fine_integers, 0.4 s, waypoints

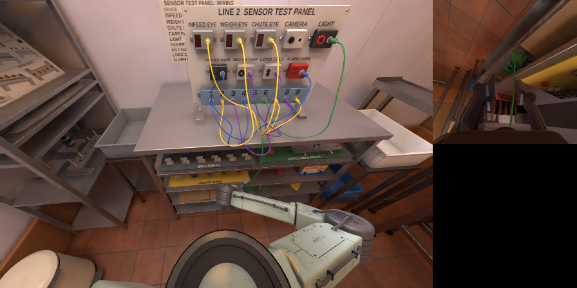R 614 -77 573, 47 -41 -78, 61 79 -5, 40. Base. Head 10 45. Camera 236 14 1313, 70 12 -71, 17 -99 0
61382,-7711,57306,7881,23674,-3419,4004,0,0,0,1732,7847

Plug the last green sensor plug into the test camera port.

61879,-4640,47487,7484,19366,-4980,4005,-1,1,-1,1719,7838
